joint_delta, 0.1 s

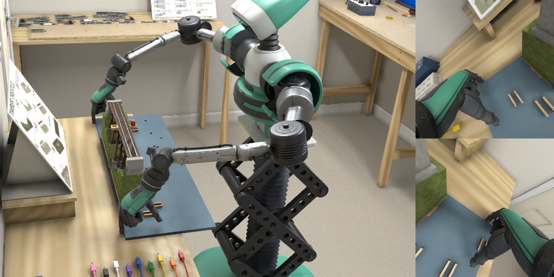R joints 95 69 -105 95 75 -53 33, 528 -356 26, -21 1 -98, 98 -1 -21, 68, tips 15 -13 123, 16 98 126, 6 44 74, -10 40 66, -21 39 59. L joints 90 69 -98 94 75 -54 30, 531 359 26, -21 0 -98, -98 0 21, 65, tips 16 9 124, 15 -100 125, 6 -43 74, -10 -40 66, -22 -39 60. Torso joints 272. Base. Camera 777 1657 981, -28 -84 -46, -96 29 6

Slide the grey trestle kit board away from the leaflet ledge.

R510505508506507483495497t500500500i500494501m501500500r500501499l500500500 L513506505508507487494497t500500500i500506501m500500499r500500500l500500500 B500500500
